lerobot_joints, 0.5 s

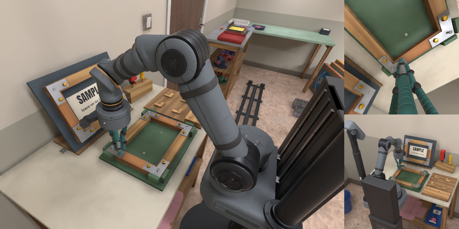R joints -79 78 29 96 -18 65 65, 472 158 53, 0 0 -100, -99 -13 0, 11. Torso joints 700. Base. Camera 124 487 582, 32 -72 -62, -89 -46 7
{"j1.pos": -78.6, "j2.pos": 78.0, "j3.pos": 28.7, "j4.pos": 95.7, "j5.pos": -17.8, "j6.pos": 65.1, "j7.pos": 65.3, "grip.pos": 9, "t1.pos": 699.9, "forward.pos": 0.0, "left.pos": 0.0, "turn_left.pos": 0.0}

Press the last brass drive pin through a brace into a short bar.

{"j1.pos": -79.4, "j2.pos": 78.8, "j3.pos": 30.8, "j4.pos": 96.8, "j5.pos": -16.5, "j6.pos": 61.1, "j7.pos": 66.5, "grip.pos": 0, "t1.pos": 699.4, "forward.pos": 0.0, "left.pos": 0.0, "turn_left.pos": 0.0}
